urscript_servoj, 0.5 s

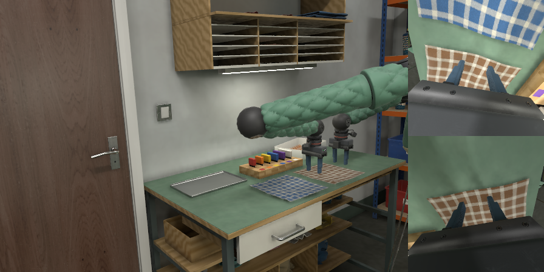R joints 74 41 -101 124 67 -80 -4, 557 -88 842, 0 0 -100, -100 -1 0, 50. L joints 71 46 -98 126 66 -80 -7, 557 126 844, 0 -1 -100, 100 1 0, 51. Torso joints 737. Base. Camera -427 1423 1346, 81 -55 -19, -57 -82 -6
servoj([1.2927, 0.7209, -1.7655, 2.1703, 1.1654, -1.3879, -0.0696]) # right
rq_move(138) # right
servoj([1.2454, 0.8079, -1.7093, 2.1930, 1.1566, -1.4000, -0.1242]) # left
rq_move(137) # left
set_torso([0.737])
set_base([0.000, 0.000, 0.0000])

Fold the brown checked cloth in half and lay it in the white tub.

servoj([1.2766, 0.7224, -1.7740, 2.1597, 1.1458, -1.3758, -0.0748]) # right
servoj([1.2287, 0.8005, -1.7166, 2.1803, 1.1367, -1.3897, -0.1234]) # left
set_base([0.000, 0.000, -0.0001])
